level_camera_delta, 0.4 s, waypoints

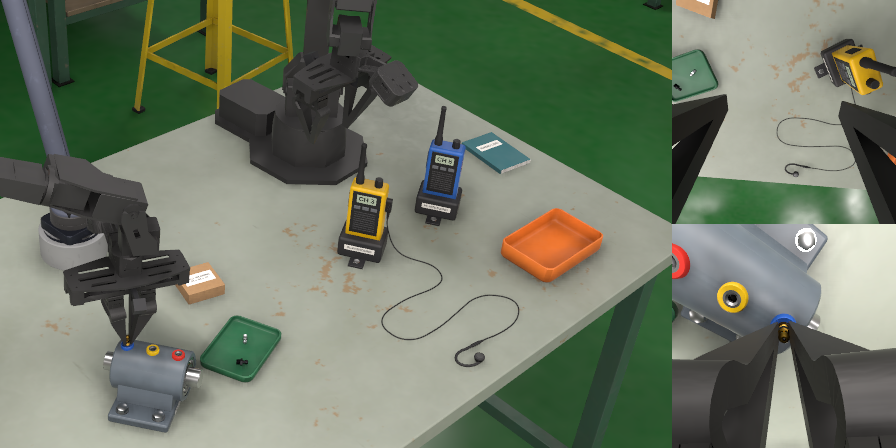R -184 984 1064, -4 100 -2, -90 -5 -44, 6. L 63 811 1315, -6 100 4, 69 1 72, 66. Camera 1078, 5 59 80, 100 -9 0

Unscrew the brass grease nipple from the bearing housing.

R499500499503408503494 L500500500500500500500
